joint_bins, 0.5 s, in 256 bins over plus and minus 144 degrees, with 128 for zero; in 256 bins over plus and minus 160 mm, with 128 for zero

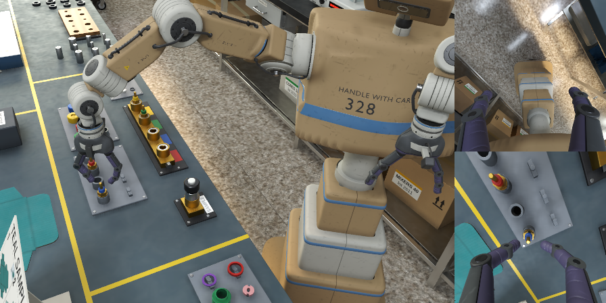R joints -43 134 -43 72 8 47 31, 282 -695 80, 0 -1 -100, -11 99 -1, 34, tips 0 -25 146, 0 25 146. L joints 121 -2 -89 106 -81 29 -70, 282 31 193, 0 0 -100, 0 -100 0, 126, tips 0 75 146, 0 -74 147. Torso joints 501. Base. Camera 1032 -276 828, -77 -10 -63, -15 99 4

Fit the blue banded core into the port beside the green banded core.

124 125 131 125 128 127 128 68 128 128 128 128 128 128 128 128 128 128 128 128 128 255 128 128 128 128 128 128 128 128 128 128
